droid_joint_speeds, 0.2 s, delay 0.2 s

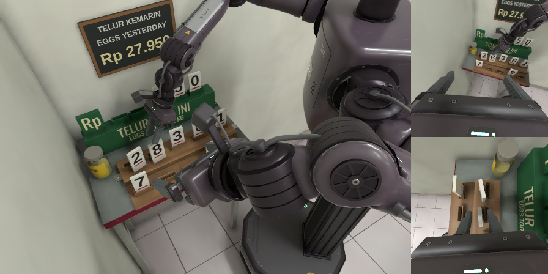R joints 100 12 -114 81 -45 1 118, 591 59 149, 32 32 -89, 71 -70 0, 34. L joints 75 125 -49 132 -47 38 -90, 389 349 421, 63 -46 -63, -62 -78 -4, 110. Torso joints 815. Base. Camera 294 621 809, 14 -65 -74, -99 -17 -4

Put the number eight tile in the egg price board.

[-0.19, -0.05, -0.06, -0.13, 0.12, -0.09, -0.10, 0.69, 0.00, 0.00, 0.00, 0.00, 0.00, 0.00, 0.00, 0.00, 0.000, 0.000, 0.000, 0.00]
